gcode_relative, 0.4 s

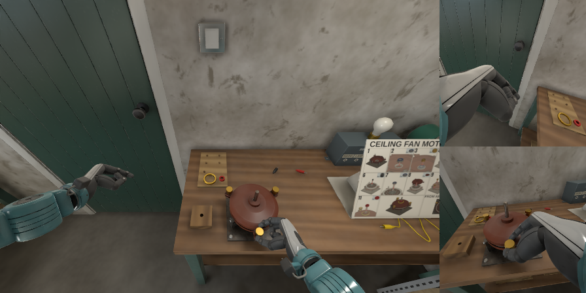R 332 -123 99, 30 64 -71, 91 -42 0, 13, tips 13 28 124, 15 67 126, 7 45 63. L 461 285 200, 44 -63 -64, -82 -57 0, 0, tips 21 -44 80, 18 -48 124, 6 -44 74. Base. Head 0 43. Camera 137 0 631, 73 0 -68, 0 -100 0

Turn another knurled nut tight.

T1 G91 G1 X0.0 Y0.0 Z0.0 A0.0 B0.0 C0.0 S19.2
T1 M100 (thumb) 1.5 -3.9 0.0
T1 M100 (index) 0.0 2.0 -0.2
T1 M100 (middle) -1.0 -0.8 9.4
